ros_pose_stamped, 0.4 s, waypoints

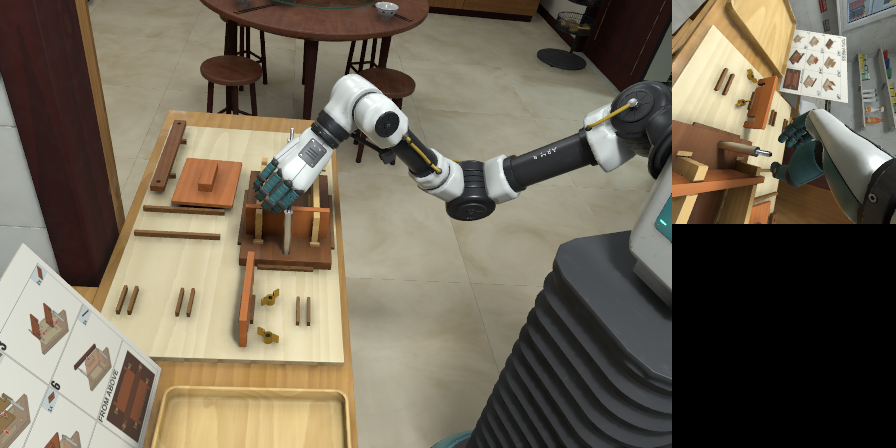R 574 -364 172, 39 -37 -84, 62 78 -6, 33, tips 15 23 124, 21 70 125, 4 71 126, -12 71 122, -28 73 110. Base. Camera 776 415 777, -29 -72 -63, -95 30 10
pose: {position: {x: 0.5739, y: -0.3644, z: 0.1718}, orientation: {x: 0.307, y: 0.910, z: -0.119, w: 0.253}}
gripper: {position: 0.0326}
thumb: {thumb_x: 0.0150, thumb_y: 0.0230, thumb_z: 0.1242}
index: {index_x: 0.0208, index_y: 0.0704, index_z: 0.1255}
middle: {middle_x: 0.0040, middle_y: 0.0707, middle_z: 0.1255}
ring: {ring_x: -0.0125, ring_y: 0.0713, ring_z: 0.1216}
little: {little_x: -0.0276, little_y: 0.0730, little_z: 0.1095}
base: {forward: 0.0000, left: 0.0000, turn_left: 0.000}

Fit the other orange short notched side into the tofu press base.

pose: {position: {x: 0.6060, y: -0.3179, z: 0.1569}, orientation: {x: 0.504, y: 0.815, z: -0.170, w: 0.231}}
thumb: {thumb_x: 0.0151, thumb_y: 0.0228, thumb_z: 0.1239}
index: {index_x: 0.0208, index_y: 0.0710, index_z: 0.1257}
middle: {middle_x: 0.0040, middle_y: 0.0706, middle_z: 0.1256}
ring: {ring_x: -0.0123, ring_y: 0.0713, ring_z: 0.1217}
little: {little_x: -0.0276, little_y: 0.0732, little_z: 0.1095}
base: {forward: -0.0001, left: -0.0001, turn_left: 0.000}
